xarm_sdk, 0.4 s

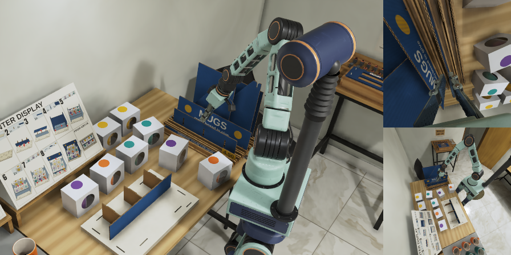R 375 -349 115, 34 -8 -94, 24 97 1, 12. Base. Camera -108 1189 1388, 26 -72 -64, -91 -40 9
arm.set_servo_cartesian([375.5, -348.5, 114.9, 179.6, 20.5, 166.1])
arm.set_gripper_position(74)
base.move(0.0, 0.0, 0.0)

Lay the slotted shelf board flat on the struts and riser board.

arm.set_servo_cartesian([376.7, -347.3, 89.4, 180.7, 20.3, 166.6])
